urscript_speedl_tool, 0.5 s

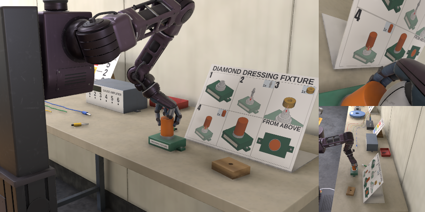R 29 389 1271, 1 100 0, 100 -1 -9, 38, tips 12 14 104, 20 64 105, 5 65 105, -9 36 47, -19 35 42. Base. Camera 1322, 0 25 97, 100 0 0

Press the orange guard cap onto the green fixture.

speedl(in_tool([0.000, 0.001, -0.019, 0.00, 0.00, 0.00]), a=5)
rq_move(183)
set_thumb([0.001, 0.003, -0.002])
set_index([0.000, 0.000, 0.000])
set_middle([0.000, 0.000, 0.000])
set_ring([0.000, 0.000, 0.000])
set_little([0.000, 0.000, 0.000])
set_base([0.000, 0.000, 0.000])
